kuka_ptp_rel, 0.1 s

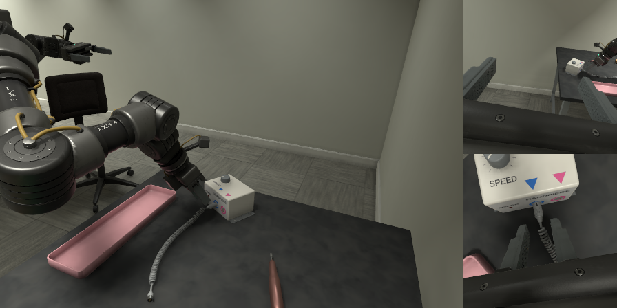R joints -49 59 51 125 -72 -33 -73, 310 -608 65, 46 -22 -86, -32 -95 7, 30. L joints 47 38 -30 127 -47 -2 -107, 491 54 350, 28 -96 -7, -95 -27 -14, 110. Torso joints 704. Camera -221 -1059 493, 76 52 -40, 57 -82 4

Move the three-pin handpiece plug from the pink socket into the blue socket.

R: PTP_REL {A1 -2.04, A2 -0.16, A3 3.75, A4 2.51, A5 -2.49, A6 1.57, A7 2.62}
R: GRIP(65.5)
L: PTP_REL {A1 -0.19, A2 -0.02, A3 -0.03, A4 -0.05, A5 0.07, A6 0.00, A7 -0.23}
SET_torso({t1 1.3})
